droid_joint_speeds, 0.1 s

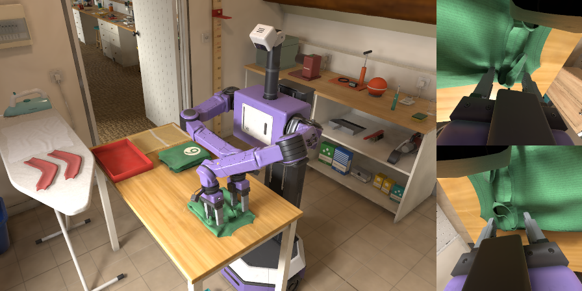R joints 85 -2 82 93 -76 -84 122, 366 168 837, 6 21 -98, -2 -98 -21, 61. L joints 111 29 52 100 -57 -84 -93, 498 165 837, 2 21 -98, 2 98 21, 61. Torso joints 702. Base. Camera 1105 968 1763, -53 -68 -50, -79 61 0

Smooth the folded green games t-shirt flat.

[-0.01, -0.14, 0.01, -0.16, 0.02, 0.00, -0.02, 0.35, 0.03, 0.11, -0.05, 0.04, -0.04, 0.01, -0.08, 0.35, 0.000, 0.000, 0.000, 0.00]
